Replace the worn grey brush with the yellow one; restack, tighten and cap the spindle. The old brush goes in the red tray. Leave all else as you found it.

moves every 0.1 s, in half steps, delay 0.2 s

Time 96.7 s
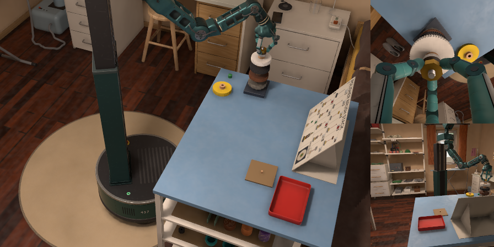C545 R596825702501600499400501503030t500476651i520512651m480511651e518792690

R504502500500502502500t500504499i495496498m505497499
R504500500502512502500t500499500i501500500m499500500
R504500500502550502500t500499500
R504502500500590502500t500498499i501501499m499501499
R502504500500610502500t500497500i501501500m499500499
R500504500498612500500t500495500i504503500m497502500
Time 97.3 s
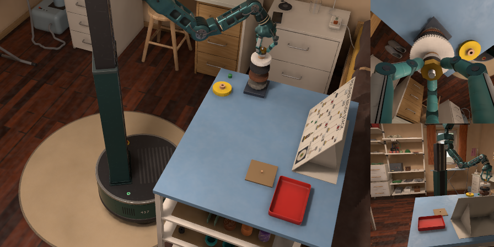C545 R597825702500600501404500527035t500475652i522513652m478513652e520790693

R500502500498614500500t500496501i505503501m495503501
R500502502498612502500t500496501i505503500
R500500500498598502500i503502500m497502501
R500500500498582500500i501501500
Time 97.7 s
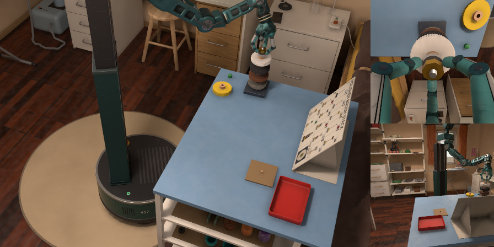C545 R597825702500600501455499589043t500470652i526515652m475515652e528778699

R500502498498570500500
R500502498500542502500
R500500498500514502500
R500502500500502500500
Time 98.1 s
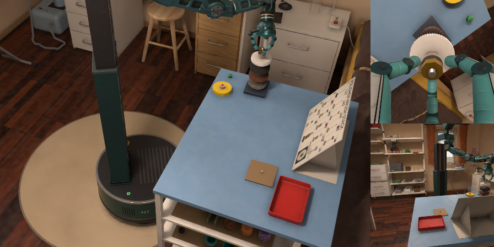C545 R597825702500600500512500599047t500468652i528516652m473516652e536762701

hold
hold
Rt500502500i498499500m502499500
Rt500508500i493496500m507496500
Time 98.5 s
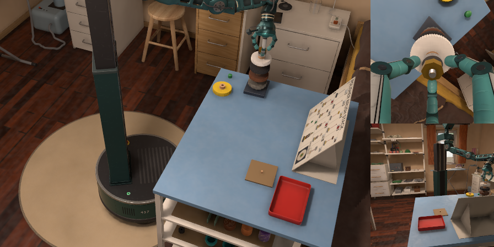C545 R597825702500600500514500599047t500468652i528516652m473516652e536762701

R502502500500498500500t500512500i490494500m510494500
R502502500500492500500i490494500
R502502500500466500500t500504499i495497498m506497498
R500502500500440500500t500509495i487492493m513492493
